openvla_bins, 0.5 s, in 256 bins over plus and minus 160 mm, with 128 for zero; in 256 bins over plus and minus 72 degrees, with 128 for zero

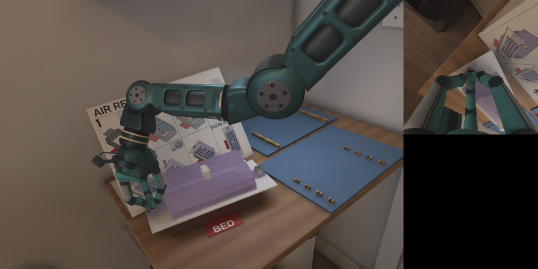R -121 156 655, 17 85 50, 65 -48 59, 0, tips 0 -6 151, 5 3 152, -5 3 152. Base. Camera 525, -12 -86 -49

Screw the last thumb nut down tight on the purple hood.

127 122 124 140 187 164 0 128 107 141 153 143 149 101 143 149 128 128 128
